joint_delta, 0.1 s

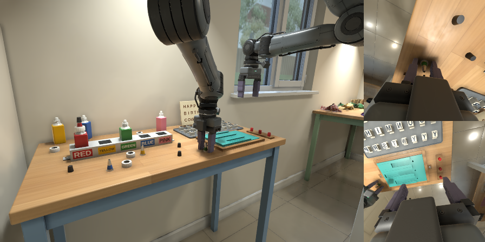R joints -38 -1 2 131 -2 -93 0, 219 -250 205, 0 0 -100, 0 -100 0, 94. L joints -19 12 -50 90 19 -67 139, 156 46 15, 0 0 -100, 97 26 0, 34. Torso joints 717. Base. Camera -357 476 269, 83 -51 -22, -52 -85 2

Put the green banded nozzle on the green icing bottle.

L500501499502501498500478 B500500500
